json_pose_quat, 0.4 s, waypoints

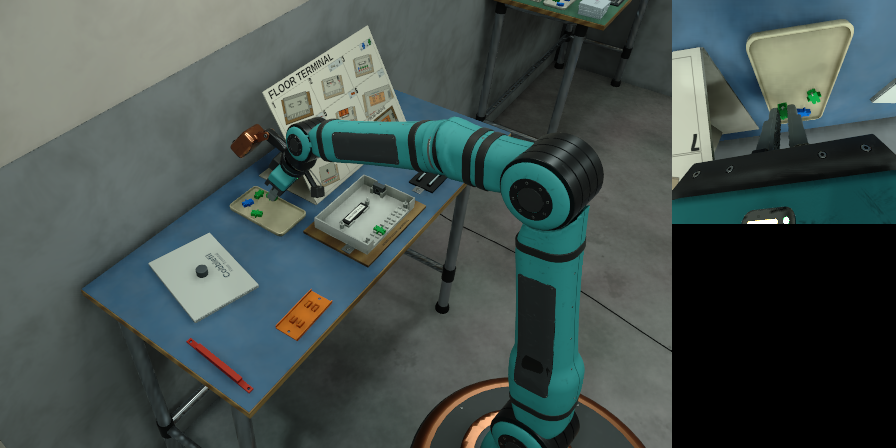R 796 -106 48, 48 2 -88, -5 100 0, 12. Camera 47 754 1010, 40 -61 -69, -83 -55 0
{"arm": {"position": [0.796, -0.106, 0.048], "rotation": [0.250, -0.025, 0.968, 0.006], "gripper": 0.012}}

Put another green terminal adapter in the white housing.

{"arm": {"position": [0.697, -0.135, 0.099], "rotation": [0.250, -0.006, 0.968, 0.001], "gripper": 0.007}}
